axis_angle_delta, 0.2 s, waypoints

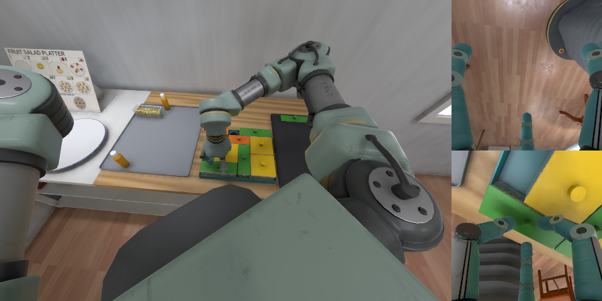R 360 -170 89, 0 1 -100, -56 -83 -1, 37, tips 0 -25 146, 22 13 146, -25 14 146. L 300 379 273, 0 0 -100, 0 -100 0, 142, tips 0 82 147, 71 -41 147, -71 -41 147. Base. Head -31 54. Camera 88 -39 588, 50 -30 -81, -52 -85 0

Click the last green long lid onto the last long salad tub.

right position: 0.4 -3.1 1.8; rotation: -0.46 0.70 -0.55 0.1; gripper: 3.8; thumb: 0.0 -0.2 0.0; index: 0.2 0.1 0.0; middle: 0.2 -0.1 0.1
left position: 0.0 0.0 0.0
base: 0.0 0.0 0.0
